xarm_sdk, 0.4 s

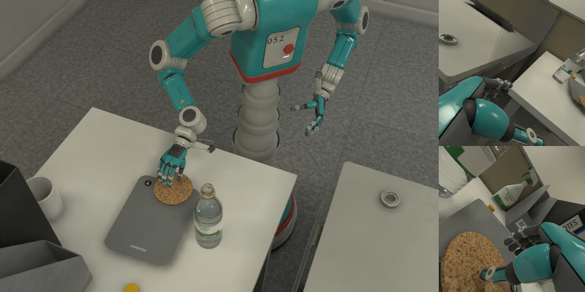R 247 -365 794, 35 -36 -86, 58 -64 50, 34, tips 15 2 83, 14 46 83, 3 46 83, -8 47 80, -19 48 72. L 206 15 826, 3 -97 -25, -97 -9 21, 63, tips 10 8 81, 14 -69 82, 3 -70 83, -8 -70 80, -19 -69 68. Camera 901 -505 1732, -59 24 -77, 37 93 0
right.set_servo_cartesian([247.0, -364.8, 793.9, 149.7, -1.0, 42.3])
right.set_gripper_position(454)
right.move_thumb(15.5, 2.3, 82.7)
right.move_index(13.8, 46.2, 82.8)
right.move_middle(2.6, 45.9, 82.7)
right.move_ring(-8.2, 46.8, 80.2)
right.move_little(-19.0, 48.0, 71.6)
left.set_servo_cartesian([206.2, 14.8, 826.4, 140.0, -70.7, -46.4])
left.set_gripper_position(850)
left.move_thumb(9.9, 7.6, 81.4)
left.move_index(13.9, -69.4, 82.1)
left.move_middle(2.6, -69.7, 82.7)
left.move_ring(-8.3, -70.2, 80.2)
left.move_little(-18.6, -68.6, 67.6)

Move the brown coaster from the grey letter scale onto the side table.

right.set_servo_cartesian([199.2, -322.4, 782.9, 129.0, 0.0, 47.6])
right.set_gripper_position(271)
right.move_thumb(10.0, 16.1, 81.4)
right.move_index(13.8, 43.0, 81.7)
right.move_middle(2.6, 44.1, 82.2)
right.move_ring(-8.2, 47.0, 80.2)
right.move_little(-18.3, 48.2, 71.6)
left.set_servo_cartesian([206.1, 15.7, 826.5, 140.0, -70.8, -46.4])
